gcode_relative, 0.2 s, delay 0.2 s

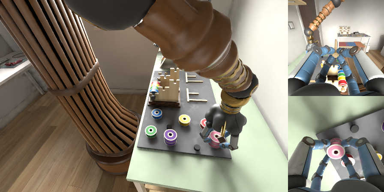R 677 -341 54, 0 0 -100, -37 93 0, 56, tips 0 -37 179, 36 0 179, 0 38 179, -38 0 179. L 441 35 336, -5 -100 0, -71 4 71, 16, tips 0 16 179, 19 -1 179, 0 -19 179, -18 -1 179. Base. Camera 470 -690 602, -17 73 -66, 99 13 -11

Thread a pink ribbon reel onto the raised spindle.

T1 G91 G1 X-4.1 Y2.6 Z33.9 A1.5 B0.5 C-0.5 S36.8
T1 M100 (thumb) 0.0 8.4 -4.2
T1 M100 (index) -12.9 0.0 -6.0
T1 M100 (middle) 0.0 -13.3 -6.2
T1 M100 (ring) 13.3 0.0 -5.4
T2 G91 G1 X0.0 Y0.0 Z0.0 A0.0 B0.0 C0.0 S0.8
